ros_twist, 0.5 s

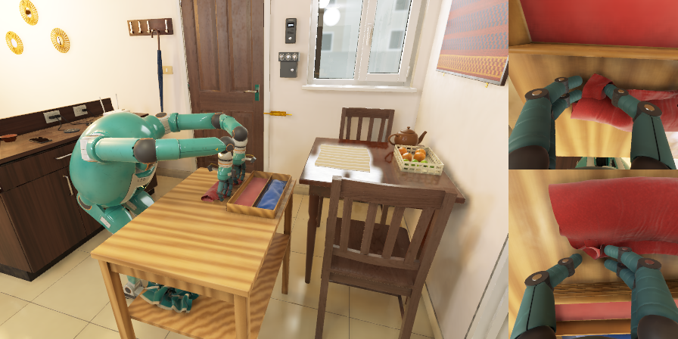R 605 -84 778, -9 0 -100, 0 100 0, 32, tips 0 -25 145, 12 24 146, -12 24 146. L 604 88 779, -8 0 -100, -1 -100 0, 32, tips 0 25 145, 12 -24 146, -12 -24 146. Base. Camera 1073 -1063 1356, -29 87 -39, 95 31 -1

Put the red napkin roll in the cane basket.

right_twist: {linear: {x: 0.032, y: -0.012, z: -0.001}, angular: {x: 0.00, y: -0.14, z: 0.00}}
right_gripper: {position: 0.033}
right_thumb: {thumb_x: 0.000, thumb_y: 0.000, thumb_z: 0.000}
right_index: {index_x: 0.000, index_y: 0.000, index_z: 0.000}
right_middle: {middle_x: 0.000, middle_y: 0.000, middle_z: 0.000}
left_twist: {linear: {x: 0.034, y: 0.012, z: -0.001}, angular: {x: 0.00, y: -0.14, z: 0.00}}
left_gripper: {position: 0.032}
left_thumb: {thumb_x: 0.000, thumb_y: 0.000, thumb_z: 0.000}
left_index: {index_x: 0.000, index_y: 0.000, index_z: 0.000}
left_middle: {middle_x: 0.000, middle_y: 0.000, middle_z: 0.000}
cmd_vel: {linear: {x: 0.000, y: 0.000}, angular: {z: 0.000}}
